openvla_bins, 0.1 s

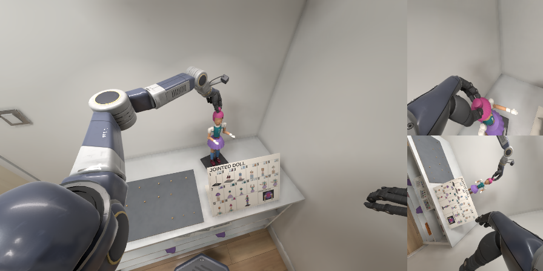R 456 201 306, 27 54 80, -62 -53 57, 96, tips 15 -12 123, 21 106 124, 4 106 125, -13 107 122, -28 104 102. L 77 -142 715, 30 75 59, -27 66 -70, 20, tips 15 -29 124, 24 -63 126, 7 -63 125, -10 -43 56, -22 -42 51. Base. Camera 849, 0 -73 -68

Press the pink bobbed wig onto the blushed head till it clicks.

128 128 128 128 128 128 255 128 128 128 128 128 128 128 128 128 128 128 128 128 128 128 128 131 130 128 128 128 13 128 128 128 128 128 128 128 128 128 128 128 128 128 128 128 128 128 128
